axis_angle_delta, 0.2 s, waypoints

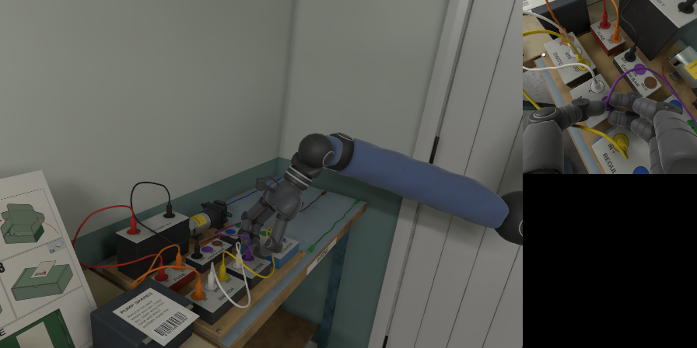R 845 -133 882, 44 26 -86, 52 -86 0, 2, tips 0 -17 159, 15 7 158, -15 8 158. Base. Camera 743 553 1304, 12 -94 -33, -98 -16 8

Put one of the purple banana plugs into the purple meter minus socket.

position: -0.2 0.0 -1.6; rotation: -0.46 0.89 -0.01 0.6; gripper: 0.0; thumb: 0.0 0.7 -0.3; index: 0.0 -0.5 0.0; middle: 0.0 0.0 0.0
base: 0.0 0.0 0.0
